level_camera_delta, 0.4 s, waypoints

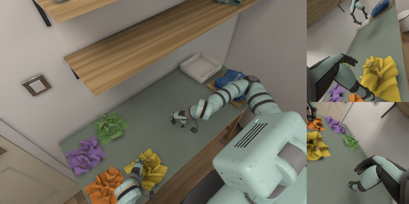R 73 758 452, 0 100 0, -85 0 53, 30, tips 13 18 104, 18 61 105, 4 61 105. L -109 798 233, 1 100 9, -4 9 -100, 81, tips 13 10 103, 18 -90 104, 4 -90 105. Base. Camera 1720, -5 78 62, 100 7 0

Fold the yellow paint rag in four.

R501500501500500500501t500500500i500500500m500500500 L500500501500500500500t500501500i500500500m500500500 B496577500
